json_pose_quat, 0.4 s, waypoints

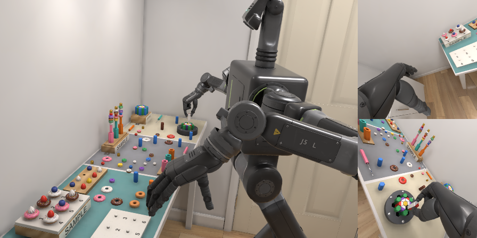R 113 -754 903, 0 0 -100, 97 23 0, 4, tips 15 34 124, 15 61 125, 7 45 63, -10 43 56, -22 42 51. L 276 438 1113, 0 0 -100, -100 0 0, 96, tips 15 12 123, 21 -106 124, 4 -106 125, -13 -107 122, -28 -104 102. Base. Camera 353 1010 1503, -10 -94 -33, -99 8 7
{"right": {"position": [0.113, -0.754, 0.903], "rotation": [0.001, 0.622, 0.783, -0.001], "gripper": 0.004, "thumb": [0.015, 0.034, 0.124], "index": [0.015, 0.061, 0.125], "middle": [0.007, 0.045, 0.063], "ring": [-0.010, 0.043, 0.056], "little": [-0.022, 0.042, 0.051]}, "left": {"position": [0.276, 0.438, 1.113], "rotation": [0.001, -0.707, 0.707, 0.001], "gripper": 0.096, "thumb": [0.015, 0.012, 0.123], "index": [0.021, -0.106, 0.124], "middle": [0.004, -0.106, 0.125], "ring": [-0.013, -0.107, 0.122], "little": [-0.028, -0.104, 0.102]}, "base": [0.000, 0.000, 0.000]}

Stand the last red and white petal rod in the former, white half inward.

{"right": {"position": [0.113, -0.754, 0.893], "rotation": [0.000, 0.638, 0.770, 0.012], "gripper": 0.000, "thumb": [0.016, 0.043, 0.121], "index": [0.016, 0.053, 0.123], "ring": [-0.010, 0.044, 0.055], "little": [-0.021, 0.042, 0.051]}, "left": {"rotation": [0.000, -0.707, 0.707, 0.000]}}
